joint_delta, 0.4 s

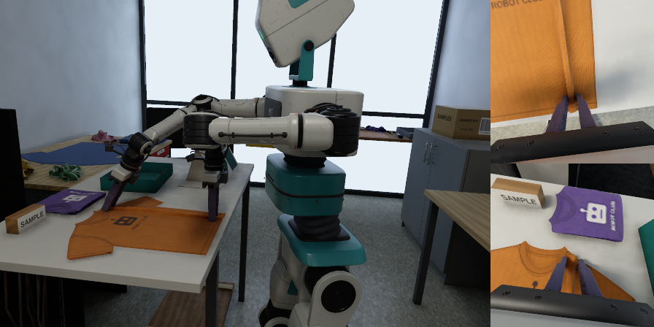R joints 89 32 -111 78 -116 58 75, 652 -239 19, 45 -13 -88, -28 -96 0, 30. L joints 87 -13 -105 90 -93 75 88, 295 -136 14, 0 0 -100, -28 -96 0, 22. Torso joints 403. Base. Camera 377 981 480, -16 -96 -24, -99 15 4

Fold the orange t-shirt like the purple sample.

R497488503491501501499490 L501514496513498498499485 B500500500
